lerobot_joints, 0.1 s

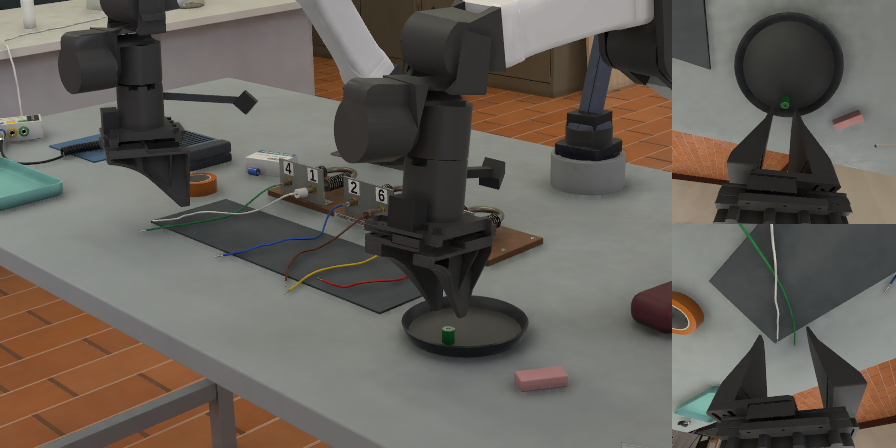R joints -7 33 78 66 91 24, 444 -330 865, 4 -2 -100, 50 86 1, 56. L joints 17 54 43 75 93 20, 517 158 864, 16 0 -99, -6 100 0, 25. Camera 1302 758 1293, -68 -65 -33, -68 73 -4
{"right_j1.pos": -6.7, "right_j2.pos": 33.5, "right_j3.pos": 78.1, "right_j4.pos": 66.2, "right_j5.pos": 90.6, "right_j6.pos": 23.5, "right_grip.pos": 75, "left_j1.pos": 16.5, "left_j2.pos": 53.9, "left_j3.pos": 42.7, "left_j4.pos": 74.9, "left_j5.pos": 92.8, "left_j6.pos": 19.6, "left_grip.pos": 34}

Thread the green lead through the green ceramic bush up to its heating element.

{"right_j1.pos": -6.8, "right_j2.pos": 33.5, "right_j3.pos": 78.1, "right_j4.pos": 66.2, "right_j5.pos": 90.9, "right_j6.pos": 24.9, "right_grip.pos": 75, "left_j1.pos": 16.4, "left_j2.pos": 53.9, "left_j3.pos": 42.9, "left_j4.pos": 73.9, "left_j5.pos": 93.3, "left_j6.pos": 19.2, "left_grip.pos": 34}
